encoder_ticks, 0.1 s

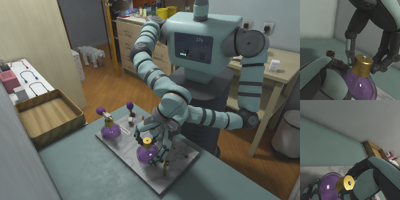R joints 98 0 -81 47 107 -129 170, 554 58 102, -2 -1 -100, 51 -86 0, 25, tips 11 18 104, 17 56 105, 3 55 105. L joints 29 20 -41 106 -2 -81 152, 552 65 48, 65 -54 -53, -64 -77 0, 77, tips 13 11 103, 18 -78 106, 4 -79 106. Torso joints 227. Base. Camera 897 349 591, -65 -51 -57, -59 81 -4
3162,2050,1126,2578,3271,578,3984,25,11,18,104,17,56,105,3,55,105,2378,2270,1585,3255,2029,1124,3773,77,13,11,103,18,-78,106,4,-79,106,227,0,0,2048

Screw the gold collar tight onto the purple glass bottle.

3162,2048,1126,2579,3263,580,3966,10,13,27,102,17,49,103,4,51,104,2379,2269,1583,3252,2025,1127,3775,61,13,-16,107,17,-57,105,5,-68,105,227,0,0,2048
